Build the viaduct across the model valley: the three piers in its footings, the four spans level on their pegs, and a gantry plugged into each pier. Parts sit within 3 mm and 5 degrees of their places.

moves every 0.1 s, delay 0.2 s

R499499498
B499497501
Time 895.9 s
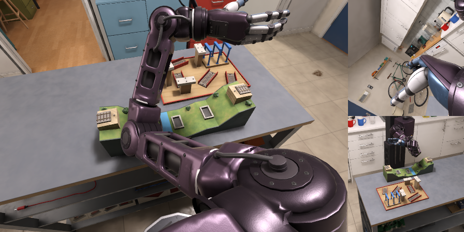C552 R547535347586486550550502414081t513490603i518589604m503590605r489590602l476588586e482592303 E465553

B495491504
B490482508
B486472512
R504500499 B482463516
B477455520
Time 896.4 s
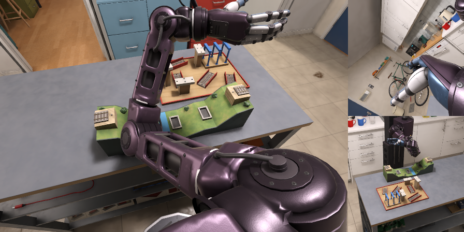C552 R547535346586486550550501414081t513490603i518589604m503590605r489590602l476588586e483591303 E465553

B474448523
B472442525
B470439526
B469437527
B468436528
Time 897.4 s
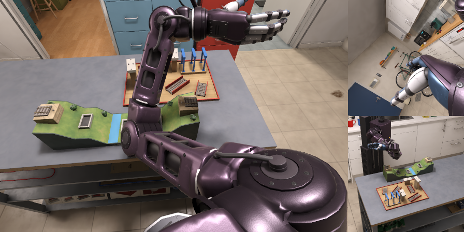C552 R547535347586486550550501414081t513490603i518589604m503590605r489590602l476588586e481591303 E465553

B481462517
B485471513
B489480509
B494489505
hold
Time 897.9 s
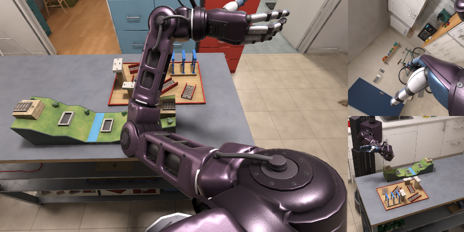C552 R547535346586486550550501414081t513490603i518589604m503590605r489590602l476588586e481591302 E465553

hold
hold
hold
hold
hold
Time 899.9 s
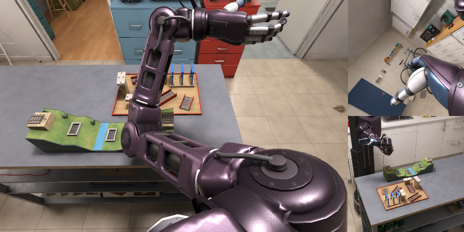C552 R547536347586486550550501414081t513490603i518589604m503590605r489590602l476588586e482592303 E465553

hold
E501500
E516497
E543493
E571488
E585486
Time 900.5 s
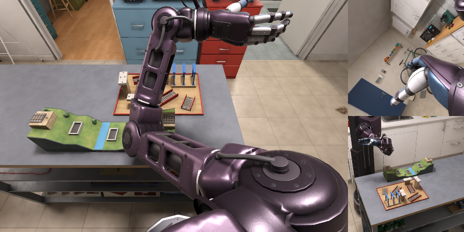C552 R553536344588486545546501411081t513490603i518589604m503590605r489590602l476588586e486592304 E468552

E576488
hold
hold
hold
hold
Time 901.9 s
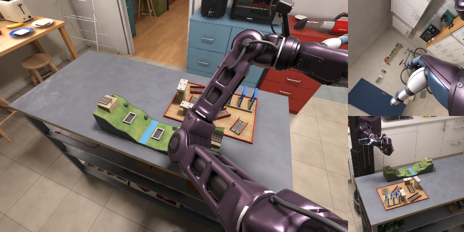C549 R588537319598486513513501401081t513490603i518589604m504590605r489577603l477582589e511593304 E488549

Rr501490472l502481463
Rl501497480
Rl500501493
Rr500500498l500501497
R499499501500499500500
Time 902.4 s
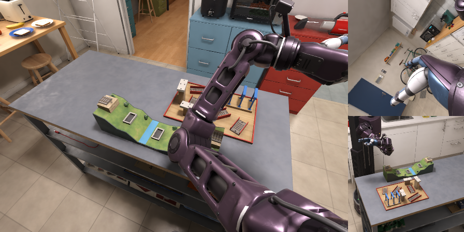C549 R588537319598486513513501401081t513489603i520589604m505590605r491533560l482532553e511593304 E488549

R499498504501497500500r500500498
R500498509501494500500r500500498e504500502
R500497514502491501500e507502502
R500496520502489501500e509501503
R500494527502485501500r500501499e509500504
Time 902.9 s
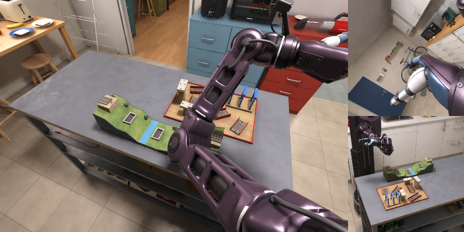C549 R588536322597486518518502402081t513489603i520589604m505590605r491533557l482533550e512593305 E488549

R498493533501482500500e511501504
R494491539500479500500e513501505
R490490545499476499500e514501505
R486490551498473498500e516501505
R480490556496471497500e518501505
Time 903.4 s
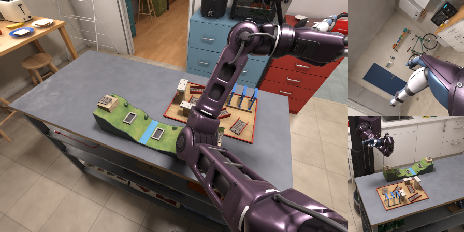C549 R587533339589487543544505410081t513489603i520589604m505590605r491534556l482533550e518593307 E488549

R473491561493468496500e520500505
R465494564490466495500e521500505
R456498565487465493500e522501505
R448504564484464491500e523501504
R441511562481463489500e524500504
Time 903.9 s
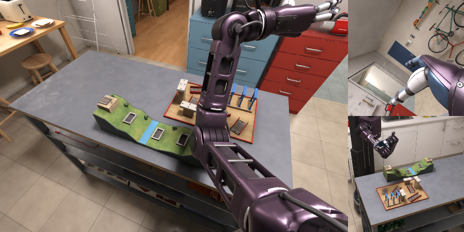C549 R575530369557490582582493443081t513489603i520589604m505590605r491534556l482533550e527593309 E488549

R432518559477462485500e524498504
R424524552472462478500e523495505
R416528545468462469500e521490507
R412532536467461460500e519486508
R415536525469462453500e517483509
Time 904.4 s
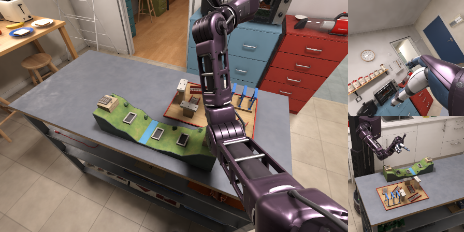C549 R542538398502518598592461506081t513489603i520589604m505590605r491534556l482533550e537590312 E488549

R423541514473462450500e517482509
R434546506476462450500
R448550500479463452500
R460552495481464454500
R472552492484465458500e517481505
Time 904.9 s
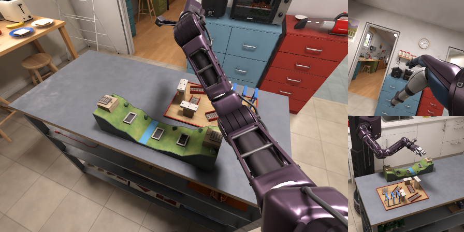C549 R505560407485569571521432571081t513489603i520589604m505590605r491534556l482533550e544582316 E488549

R483549490487466463500e517481505
R493545490489467467500e517482504
R501541490491470471500e515484503
R507536491492472475500e514484502
R511531492494475480500e514484502
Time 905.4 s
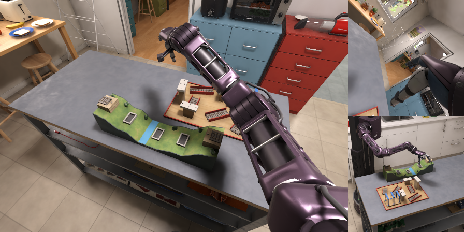C549 R496584403504587548442462573081t513489603i520589604m505590605r491534556l482533550e551574318 E488549

R514526493495477484500e513487501
R516521494496480487500e511490500
R516517496497483489500e509489500
R516513497499486491500e509490500
R515511498499489493500e508492499
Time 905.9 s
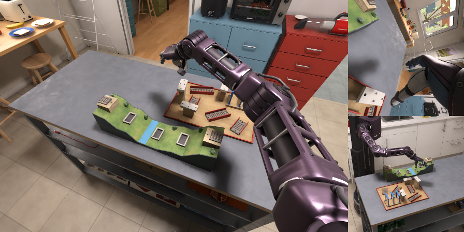C549 R503598400513589544412490546081t513489603i520589604m505590605r491534556l482533550e557568318 E488549

R513508498500491495500e507493500
R511506499500492497500e505495500
R509503499500494498500e505497499
R506502499500496498500e502498500
R503501499
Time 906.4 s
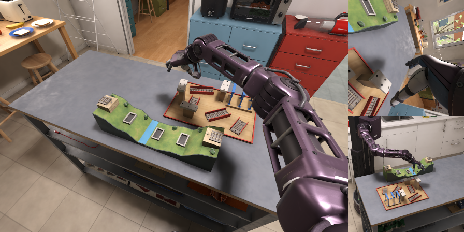C549 R510603400513588546405499530081t513489603i520589604m505590605r491534556l482533550e560565318 E488549

hold
hold
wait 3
R498499497
R498498497
hold
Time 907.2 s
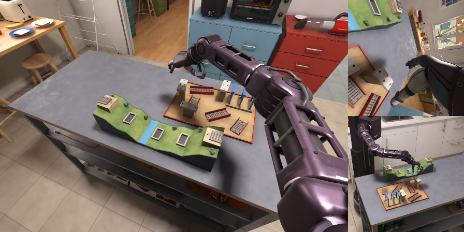C549 R511604400514587546404500528081t513489603i520589604m505590605r491534556l482533550e561565318 E488549

hold
hold
R500504499t500508501i500489501m500492500
R500510500t500512501i500485501m500488500
R500518501t500513501i500487500m500488500
R500522501t500512500i500490500m500488500
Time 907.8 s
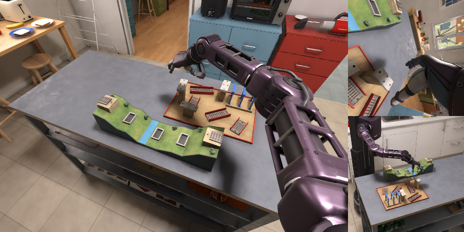C549 R511604400514587546404500528078t513494604i520582605m505585605r491534556l482533550e561565318 E488549

R501524501t500505500i500495500m500494500
R501525500t500506500i500496500m500495500
R501523500t500504500m500499500
R499520499t500514499i500494500m500494499r500500498l500500498
R499514499t500504500i500497500m500497500r500500499l501500500
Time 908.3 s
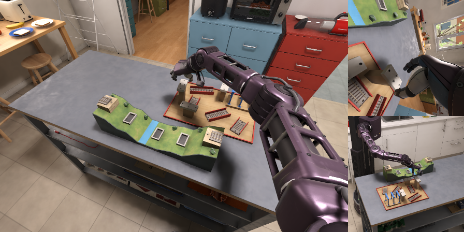C549 R512616401514588546404500528051t513507605i520570605m505572605r491534556l482533550e558571317 E488549

R499509498t500498500i500501500r501500500
Rt500494500r500500501l500500501
R499501498
hold
hold
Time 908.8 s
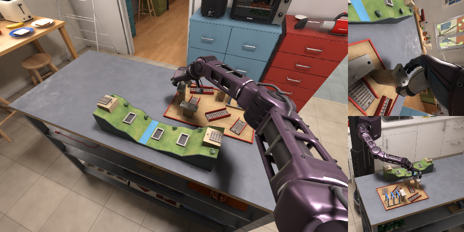C549 R511621401514587546404500528046t513510604i520569605m505569605r492534555l482533550e557574317 E488549

hold
Rt500513500i500488500m500488500
hold
Rt500512500i500488500m500488500
Rt500502500i500499500m500499500
Rt501508498i500497499m500497498r500500499l501500499
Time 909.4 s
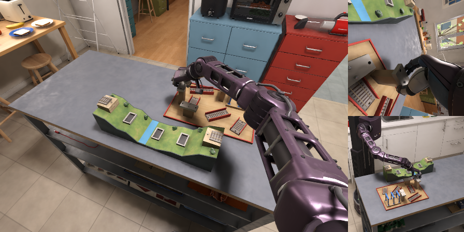C549 R511621401514587546404500528031t513517605i520560606m505560606r491534555l482533550e557574317 E488549

Rt501517496i499494498m500493497r500500497l501500498
Rt502522494i499490497m499490496
Rt502520494l501500498
Rt502521494i499488497m499488496r500500498l500500498
Rr500500498
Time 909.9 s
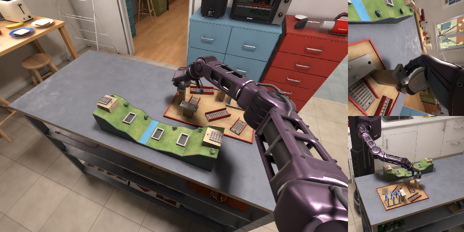C549 R512621401514587546404500528029t513518604i520560605m505560605r492534553l482533548e557574317 E488549

Rr500500498l500500498
hold
Rr500500498l501501498
R499498499
R499493499
R499485499r500501498l500500498
R500471498
R498459496
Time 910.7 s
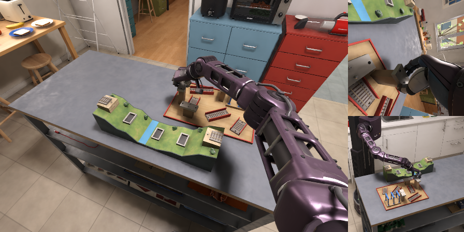C549 R511620401514588546404500528029t513518604i520559605m505559605r492534549l483534545e557573317 E488549

R493452487e516476501
R487453477500501500500e520475499
R481461465500502500500t501522494m500489497r500501499l500501500
R476472456499503500500
R473483450499503500500
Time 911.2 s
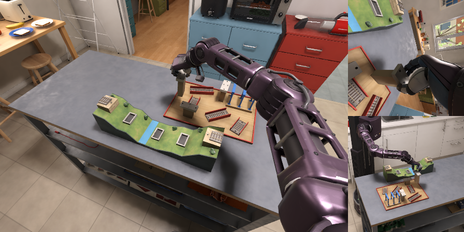C549 R509601396514587547404500529029t513518604i520559605m505559605r492534548l482534543e565563317 E488549

R472491447499503500500
R471499447499503500500
R471505447499503500500
R471512448499503500500
R473518450499503500500
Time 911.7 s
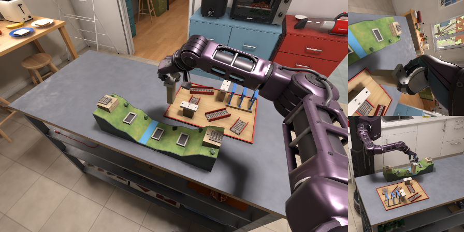C549 R496596372517588545406501534029t513518605i520559605m506559606r492535547l482535543e569562315 E488549

R476524456499503500500
R480528464
R487526476500501499500
R492523485
R496515493e498506499
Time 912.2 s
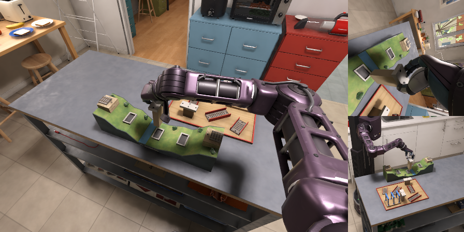C549 R485606352519588544408501538029t513518605i520559605m506559606r492535547l482535543e565571316 E488549

R498510497
hold
hold
hold
hold
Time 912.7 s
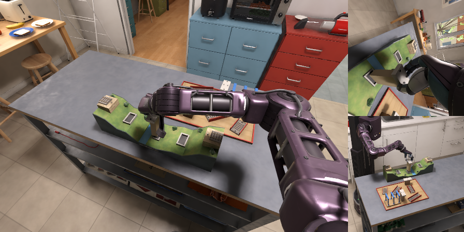C549 R484612350519588544408501538029t513518605i520559605m506559606r492535547l482535543e564573315 E488549

R500502499501501500500
R500504499502501499500
R500506498502501499500
R499505498503501499500
R499506498
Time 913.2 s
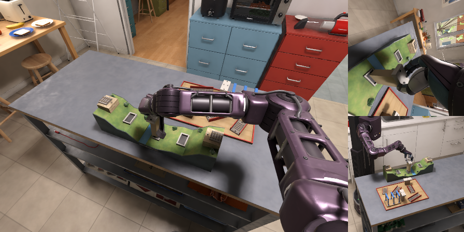C549 R484613350520587545408501539029t513518605i520559605m506559606r492535547l482535543e564574315 E488549

R499506499501500499500
R499506499
R499505499
R499505499
R500505498
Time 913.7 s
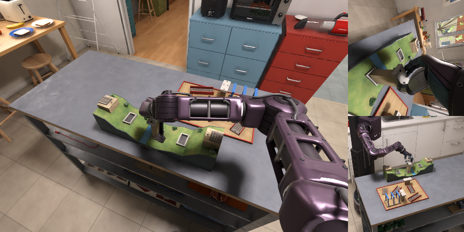C549 R484617350522586546408502540029t513518605i520559605m506559606r492535547l482535543e563576315 E488549

R500505498
R499503498
R499502499
hold
hold
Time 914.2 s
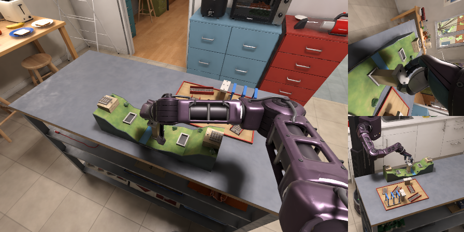C549 R484619350521586546408501540029t512518604i520559605m506559606r492535547l482535543e563577314 E488549

R499499499
hold
hold
R499500499
R499499499
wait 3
Rt502518495i499491498m500490496r500501500
R500501499t501508499i499496500m500496499
Rt500499500i500501500m500501500r500499500
Rt500497500i500503500m500503500r500499500
R499501499t500496500i500505500m500505500
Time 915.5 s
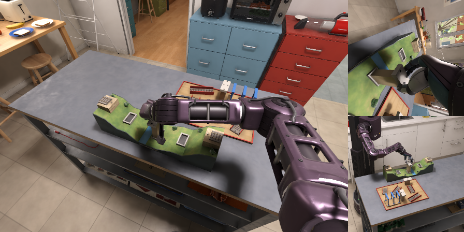C549 R485618350521586546408502540030t512517605i520560606m506560606r492536547l482535543e563577314 E488549

Rt500487500i500515500m500515500r500500502l500499501
Rt500477500i500524500m500524500r500499503l500498505
Rt500477498i500523499m499524499r500499506
Rl500499502
Rr500499503l500500501
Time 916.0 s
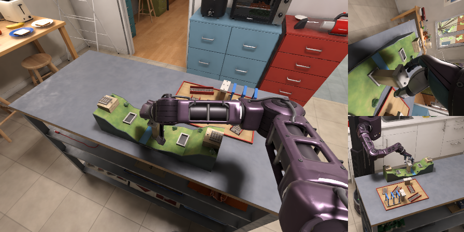C549 R485619350522586546408502540077t512495605i520585606m506584606r492534551l482533547e563577314 E488549

R499500499r500500502l501500501
Rl500501502
Rl500500501
Rr500500501l500500502
hold
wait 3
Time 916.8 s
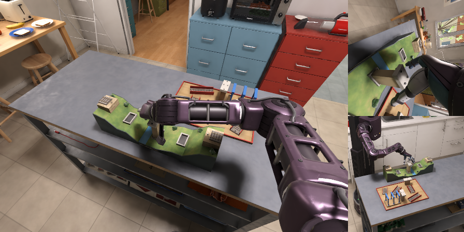C549 R484619350522586546408502540081t512489603i520588605m505590605r492534555l482533550e563577314 E488549

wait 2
R499498499
R499493499
R500487499
R506482503498504501500
R513481509496508502500
R521483516493513504500
R526486520491516505500
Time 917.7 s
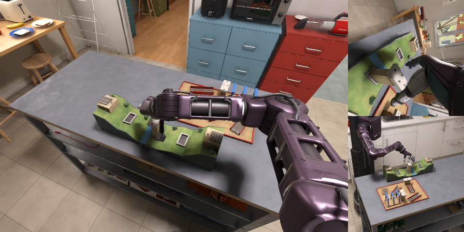C549 R487613352522587543410501544081t512489603i520588605m505590605r492534555l482533550e565574315 E488549

R529490522490518506500
R530493523491518507500
R531495523492518508500
R531495523492519508500
R531496523492519508500
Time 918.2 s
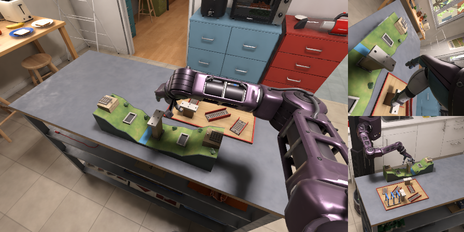C549 R501609362522595523426501567081t512489603i520588605m505590605r492534555l482533550e571571313 E488549

R531498522493519509500e513494495
R531499522494518509500e513496494
R532499522494518510500e512497494
R532499522495518510500
R532500522495519510500
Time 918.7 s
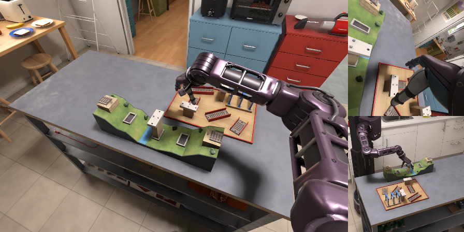C549 R516608372511599505450501586081t512489603i520588605m505590605r492534555l482533550e577569310 E488549

R532500522496519510500
R531501521497518511500
R532501521498518512500
R532502521498518511500
R532503521499519511500
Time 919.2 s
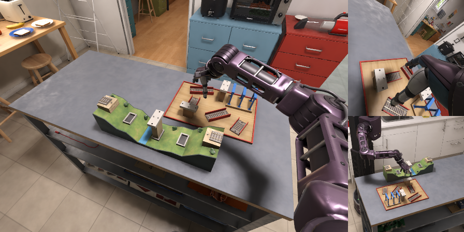C549 R531609383493600498478501598081t512489603i520588605m505590605r492534555l482533550e580570308 E488549

R531503521500519511500
R531504520501518511500
R531504520501518511500
R531506520502519512500
R531506520503519512500
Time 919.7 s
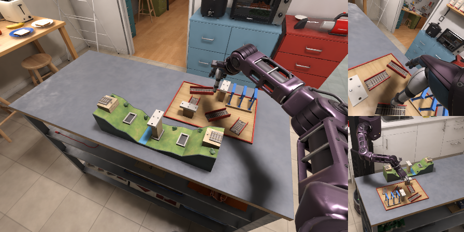C549 R546611394474597501508501600081t512489603i520588605m505590605r492534555l482533550e581572307 E488549

R531508519504518511500
R529509518504517509500
R524510515503515508500
R518510511503511506500
R511509507502507504500
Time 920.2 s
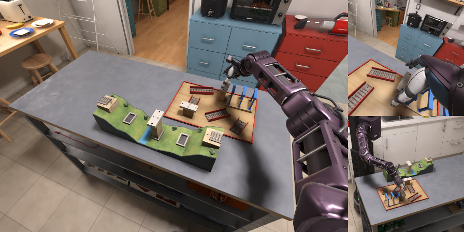C549 R560615404459590515537501593081t512489603i520588605m505590605r492534555l482533550e579574308 E488549

R506508503502504502500
hold
R500502499
R499499499
hold
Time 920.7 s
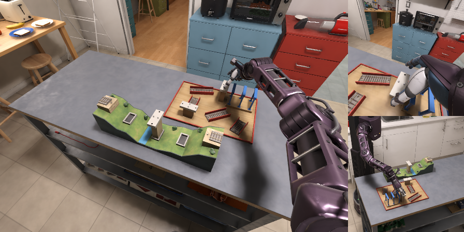C549 R563618406457588520543500590081t512489603i520588605m505590605r492534555l482533550e577576308 E488549

hold
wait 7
R499506499
R499513500
R498519501
R498519500500500499500
